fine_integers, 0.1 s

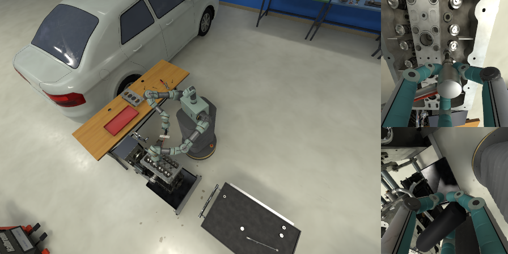R 386 -99 912, 22 -2 -98, -74 65 -18, 15, tips 0 -10 146, 10 6 147, -11 22 149. L 666 189 976, 15 7 -99, 67 72 15, 15, tips 0 24 145, 12 -4 145, -9 -4 145. Base. Camera 608 859 2515, -25 -43 -87, -78 62 -9
38572,-9898,91228,-12330,26770,-1647,1495,0,-953,14649,1034,618,14721,-1121,2219,14875,66604,18911,97640,11123,28123,1792,1459,0,2367,14526,1178,-398,14549,-904,-372,14531,0,0,0

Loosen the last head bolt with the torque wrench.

42580,-13327,91676,-13456,26098,-1759,0,0,-971,14660,815,422,14604,-415,-388,14222,66679,18944,97667,9455,28657,1699,2641,-100,-1223,12136,-1413,1641,12236,1998,2113,11452,1,-3,0
